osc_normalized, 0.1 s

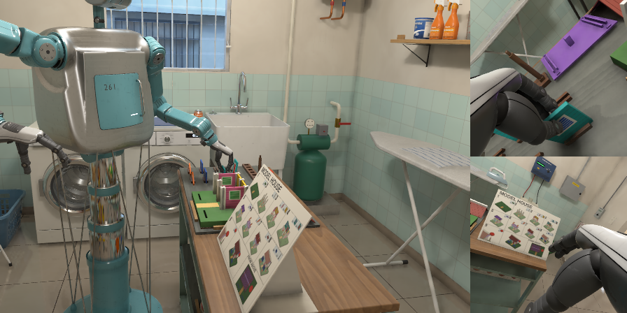R 337 -431 1130, 16 36 -92, 88 38 30, 96, tips 15 -12 123, 21 106 124, 4 106 125. L 261 454 888, 0 0 -100, -69 -72 0, 2, tips 15 -37 124, 24 -53 125, 6 -54 125. Base. Camera 1279 -980 1450, -53 80 -27, 83 56 4

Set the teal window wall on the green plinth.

[0.000, 0.000, 0.000, 0.000, 0.000, 0.000, -1.00, 0.000, 0.000, 0.000, 0.000, 0.000, 0.000, 0.000, 0.000, 0.000, 0.000, -0.001, 0.069, 0.000, 0.000, 0.000, 0.99, 0.000, 0.000, 0.000, 0.000, 0.000, 0.000, 0.000, 0.000, 0.000, 0.000, 0.000, 0.000]
